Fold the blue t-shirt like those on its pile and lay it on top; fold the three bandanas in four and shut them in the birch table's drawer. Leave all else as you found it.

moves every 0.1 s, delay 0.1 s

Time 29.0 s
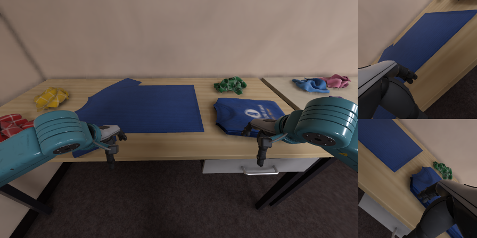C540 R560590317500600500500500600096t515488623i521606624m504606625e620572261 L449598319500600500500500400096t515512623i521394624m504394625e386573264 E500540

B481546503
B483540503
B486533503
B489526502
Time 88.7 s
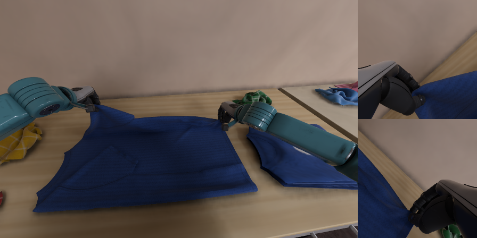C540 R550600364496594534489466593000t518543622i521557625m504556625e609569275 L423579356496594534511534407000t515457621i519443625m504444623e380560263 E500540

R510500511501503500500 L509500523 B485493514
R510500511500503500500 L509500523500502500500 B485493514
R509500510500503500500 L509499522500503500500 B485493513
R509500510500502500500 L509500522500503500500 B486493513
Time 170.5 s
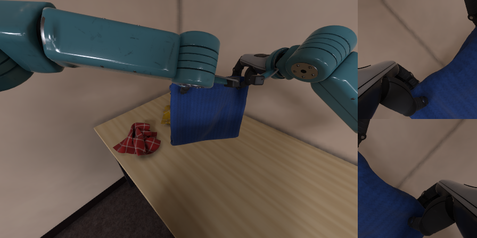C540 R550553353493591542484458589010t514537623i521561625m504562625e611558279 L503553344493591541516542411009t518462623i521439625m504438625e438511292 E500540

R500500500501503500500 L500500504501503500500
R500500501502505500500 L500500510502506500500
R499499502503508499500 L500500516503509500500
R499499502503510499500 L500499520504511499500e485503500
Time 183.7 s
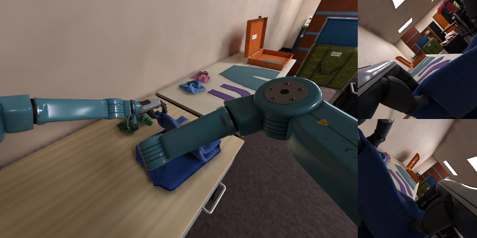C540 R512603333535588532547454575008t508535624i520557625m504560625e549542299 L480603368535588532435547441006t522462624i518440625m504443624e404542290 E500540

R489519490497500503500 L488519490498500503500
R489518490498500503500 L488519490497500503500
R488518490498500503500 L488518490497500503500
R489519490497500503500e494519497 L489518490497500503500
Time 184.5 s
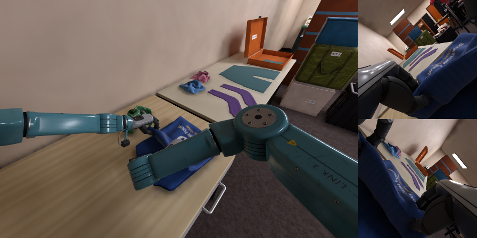C540 R502620324528593525551464578008t509535624i520557625m504560625e543557296 L470620360527593526431537438006t522463624i518440625m504443624e399548287 E500540

R492517492498500502500m501490496e497519495 L492517493497500502500
R494512494498500502500t509529488e499513496 L495512496
Re500507498 L497507497
R499503499 L499503499500500501500
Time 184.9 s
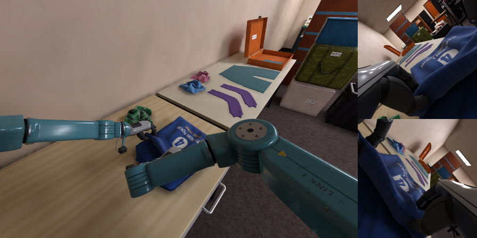C540 R500625322526594523552466579009t509535624i520557625m504559625e542563295 L468625357526594523431535437007t522463624i518440625m504443624e398550286 E500540

hold
hold
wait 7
R499501499499499501500 L499500500499500501500t496477490i502517494m500505498
R499501499498499502500t508522492i500488496m500493498 L499500500498500501500t496479491i502515495m500504498
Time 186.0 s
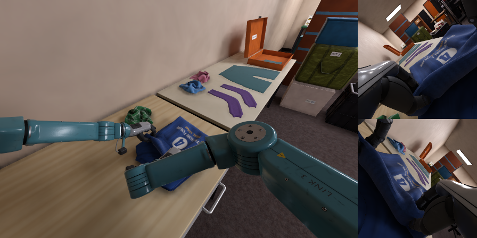C540 R500625322526594523552466579009t510535624i520557625m504559625e542563295 L467625357525594523430534437007t522463624i519440625m504443624e399549287 E500540

R500500499498500503500t506507497i501499499m500500499e506503501 L500500500498500502500t495485494i501511497m500502499
R499500499497500503500t505500500i501502500m500501500e507505501 L500500500497500503500t494495498i500504499m500499500
R499500499497500503500t504493500i500508500m500507500 L500500499497500503500t493508500i500493500m500491501
R500499500497500503500t503498500i500503500m500502500e507505500 L499499499497500503500t493503500i501498500m500497501
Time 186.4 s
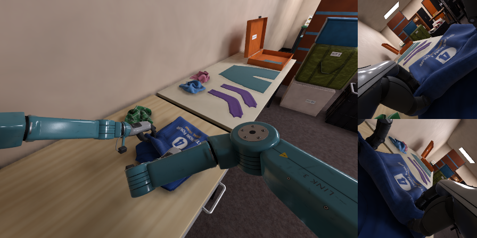C540 R499624321522595521552471580015t513531625i521561625m504562625e544564295 L467625357522595520429530436011t520466625i521440625m504440625e401545288 E500540

R500499500497500503500t503494499i500508500m500507500 L499499499497500503500t495507500i500493500m500492501
R499499500497500503500t502498499i500504500m500503500 L499498500497500503500t497504499i500497500m500496500
R499499500497500503500t501492499i500509500m500509500e506505500 L500499500497500503500t498509499i500491500m500490500
R499499500497500503500t500495499i500505499m500505499 L499498500497500503500t498504499i500496500m500498500
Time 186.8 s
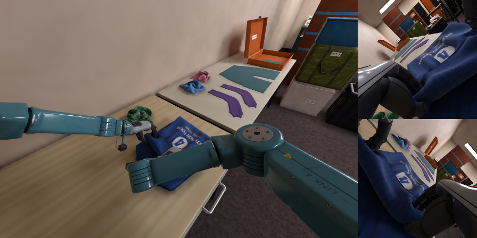C540 R499624321518597516553476581028t516525624i521569625m504568625e547566295 L467624357519597516428525435027t514474624i521433625m504432625e405539290 E500540

R500499499497500503500t499493500i500509499m500510499e507507499 L500499499497500503500t500507500i500491500m500495500
R500498499498500503500t499497501i500503500m500505500 L499498499497500503500t501502501i500493500m500498500
R500498500498500503500t499494501i500506501m500506501 L500498500498500504500t502507501i500487499m500492500
R499498500497500503500i500503501 L500497500498500504500i500489499
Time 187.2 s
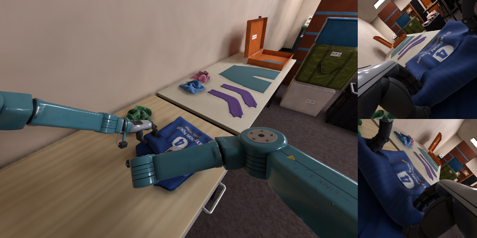C540 R498624321514598513554481582043t515518624i521577625m504577625e549568295 L466624356514598512427519434040t514481624i521424625m504427625e409534292 E500540

R500497500497500503500m500502500 L500497500497501503500i500494500
R500496500497500503500 L501496500497500503500i500502501
R501496501498500503500 L501497500497500503500i500505501
R500496501498500503500e505494502 L501496500497500503500e501498500
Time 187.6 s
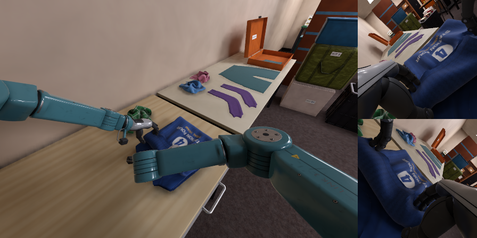C540 R498622320510599509555487582049t515515625i521579626m504579625e552567296 L466622356510599509426513434051t515485625i521417625m504421625e413530293 E500540

R500496501497500503500e505491503 L500496501497500503500e501498500
R501496501497500503500e505491504 L499496501497500503500e503497501
R501496500497500503500e505491503 L500496501497500503500e505496501
R501496500497500503500e505491503 L501496501497500503500e505495501
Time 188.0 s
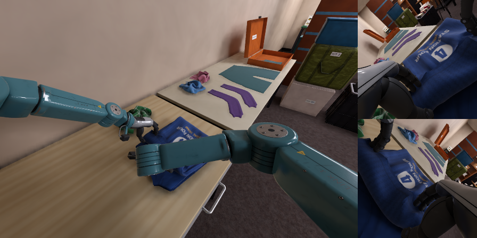C540 R498621321505600505555493583050t515515625i521579626m504580625e554564297 L466620356506600505426507433050t515485625i521420626m504421625e414529293 E500540

R501495501498500503500e505490503 L502495501498500503500e506495501
R501496502497500503500e506492503 L502496501497500503500e507496501
R502494503497500503500e507493502 L502495503497499503500e507495501
R503494502497500503500 L502495502497499503500
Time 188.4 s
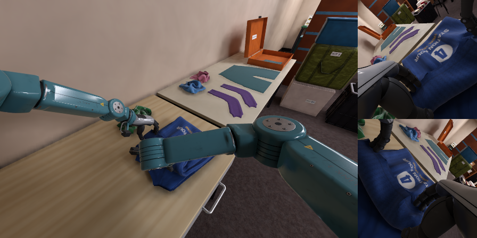C540 R498619321501600501556499583050t515515625i521579626m504580625e556560298 L466619356501600501426501433050t515485625i521420626m504421625e417527294 E500540

R503494502498500503500 L503494502498500503500
R503495502498500503500 L502494502498500503500
R502495503497500503500 L503494503497500503500
R502495503497500503500 L503495503497500503500
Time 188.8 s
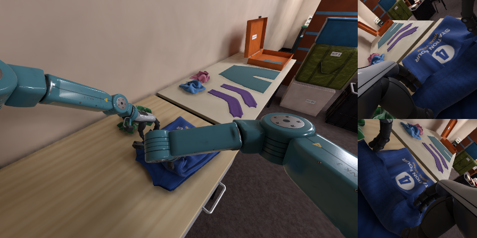C540 R499616322497600498556504583050t515515625i521579626m504580625e560559298 L467616357497600497426496433050t515485625i521420626m504421625e421525294 E500540

R503495503497500503500 L503495502497500503500
R503494502497500503500 L502495502498500503500
R502494502497500503500 L502494502498500503500
R502495502498500503500 L503495502497500503500
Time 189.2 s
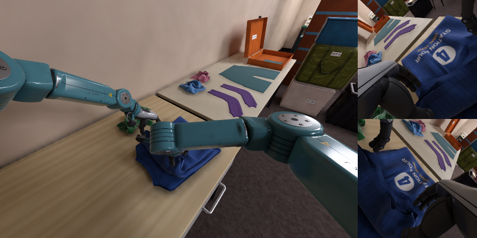C540 R500614323492599492555511583050t515515625i521579626m504580625e563559299 L468614358492599493426489433050t515485625i521420626m504421625e424524295 E500540

R503495503498500503500 L503495502497500503500
R503495502497500503500 L503495502497500503500
R502496502 L502495502498500502500
R501497501499500501500 L501497502499500502500
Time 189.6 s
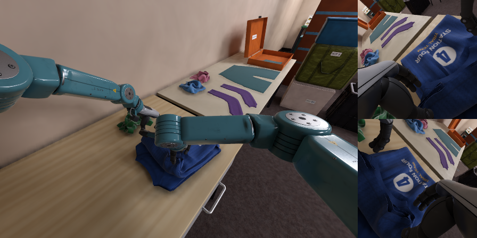C540 R501612323488599489555516582050t515515625i521579626m504580625e566558299 L469612359488599489427484434050t515485625i521420626m504421625e428523296 E500540

R501498501499500501500
hold
hold
L500500500
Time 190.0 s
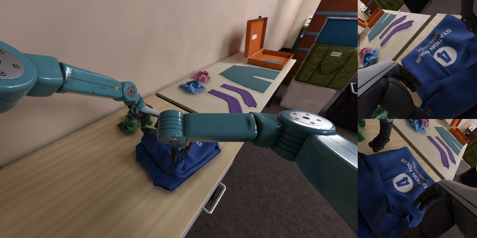C540 R501611324487598488555517582050t515515625i521579626m504580625e566558299 L469611359487599489427483434050t515485625i521420626m504421625e428523296 E500540

hold
L501500500500500499500
L505501499500501497500
L512503497500501493500
L520504495501502488500
L527503494502501484500
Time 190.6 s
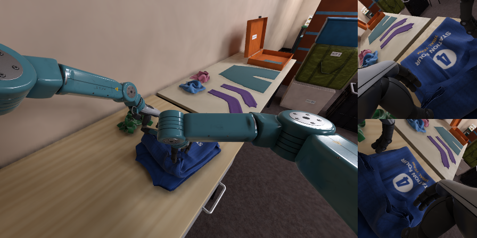C540 R501611324487598488555517582050t515515625i521579626m504580625e566558299 L473612358494599489425488435050t515485625i521420626m504421625e426526296 E500540

L531501495504500480500e483520501
L532496497506498477500e481522500
L529490501507495475500e476526497
L522484506509491475500e471531494
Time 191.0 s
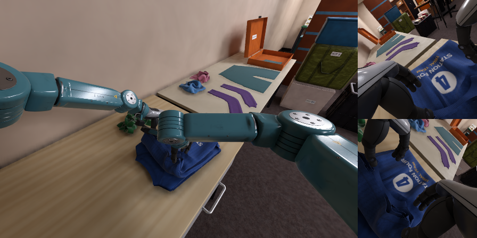C540 R501611324487598488555517582050t515515625i521579626m504580625e566558299 L487611357523597496426514434050t515485625i521420626m504421625e418535295 E500540

L510480512510486476500e468532490
L496477517509481479500
L479478520508477483500
L462481520506475488500e464534478
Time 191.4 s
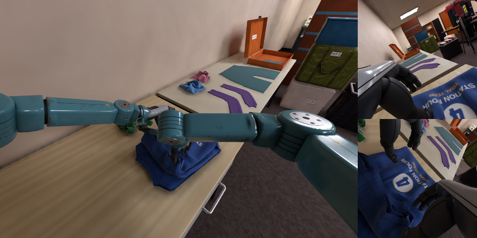C540 R501611324487598488555517582050t515515625i521579626m504580625e566558299 L489601364552583520456546423050t515485625i521420626m504421625e405547290 E500540

L447486517502473493500e463533473
L435494510498473499500e464529469
L429499501495476503500e466524466
L426503491492480507500e469518465
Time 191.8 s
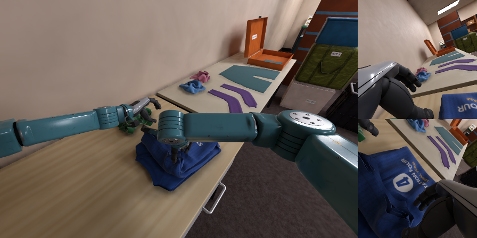C540 R501611324487598488555517582050t515515625i521579626m504580625e566558298 L467597370546581537486547413050t515485625i521420626m504421625e390558278 E500540

L427505481489484510500e471512464
L432505473487488512500e474507464
L439504466486492513500e477503466
L446501462486497513500e479499467
